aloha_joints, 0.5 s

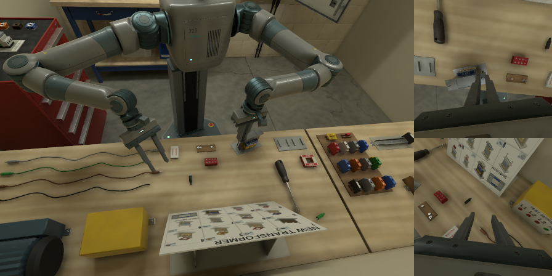R joints 67 79 -74 136 -120 60 41, 533 -341 112, 53 21 -82, 36 -93 0, 50. L joints 85 21 -86 110 -94 94 89, 525 26 103, 0 0 -100, 0 -100 0, 14. Torso joints 721. Base. Camera 900 -340 775, -51 27 -82, 38 92 6
[1.482, 0.370, -1.495, 1.924, -1.640, 1.637, 1.550, 0.11, 1.172, 1.380, -1.298, 2.368, -2.098, 1.055, 0.721, 0.39, 0.721, 0.000, 0.000, 0.000]

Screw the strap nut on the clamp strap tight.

[1.482, 0.371, -1.498, 1.926, -1.639, 1.633, 1.448, 0.06, 1.173, 1.379, -1.298, 2.369, -2.098, 1.056, 0.721, 0.39, 0.721, 0.000, 0.000, 0.000]
